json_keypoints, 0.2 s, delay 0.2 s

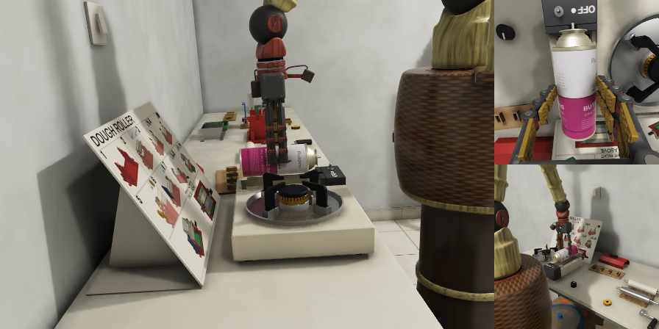R 416 381 138, -1 -1 -100, -40 92 -1, 66. Base. Camera 58 1249 371, 43 -86 -27, -90 -43 -7
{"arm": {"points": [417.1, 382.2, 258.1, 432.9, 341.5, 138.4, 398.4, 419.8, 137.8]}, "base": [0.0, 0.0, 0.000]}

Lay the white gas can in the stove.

{"arm": {"points": [415.1, 382.5, 251.5, 430.9, 346.8, 131.8, 399.0, 415.8, 131.2]}, "base": [0.1, 0.0, 0.000]}
